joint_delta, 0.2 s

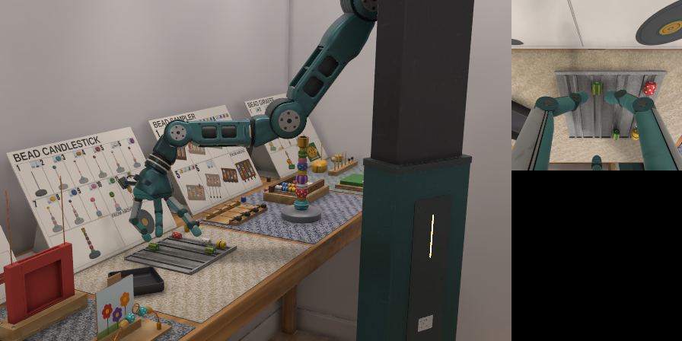R joints -68 28 62 18 -56 154, 237 485 50, -6 -3 -100, -2 -100 3, 91, tips 0 -24 152, 20 12 153, -100 58 134. Torso joints 769. Base. Camera -1174 1095 560, 83 -52 -23, -53 -85 1

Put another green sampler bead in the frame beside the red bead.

R501504474506521490501t500500500i500500500m500500500 B500500500
